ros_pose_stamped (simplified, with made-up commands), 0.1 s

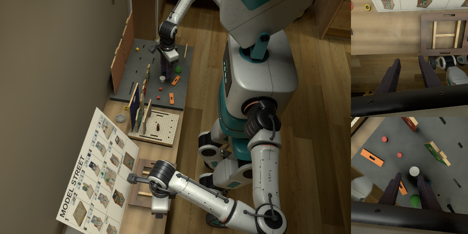R 365 -253 66, 0 1 -100, 52 -85 -1, 41. L 360 440 158, 0 0 -100, 0 -100 0, 45. Base. Camera 360 806 1207, -3 -57 -82, -100 -3 6
right_pose: {position: {x: 0.3647, y: -0.2528, z: 0.0661}, orientation: {x: -0.962, y: -0.272, z: -0.001, w: 0.004}}
right_gripper: {position: 0.0408}
left_pose: {position: {x: 0.3597, y: 0.4404, z: 0.1577}, orientation: {x: -1.000, y: 0.002, z: -0.001, w: 0.001}}
left_gripper: {position: 0.0450}
base: {forward: 0.0000, left: 0.0000, turn_left: 0.000}

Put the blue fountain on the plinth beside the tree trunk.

right_pose: {position: {x: 0.3707, y: -0.2984, z: 0.0621}, orientation: {x: -0.974, y: -0.225, z: 0.001, w: -0.001}}
left_pose: {position: {x: 0.3596, y: 0.4403, z: 0.1577}, orientation: {x: -1.000, y: 0.002, z: -0.001, w: 0.001}}
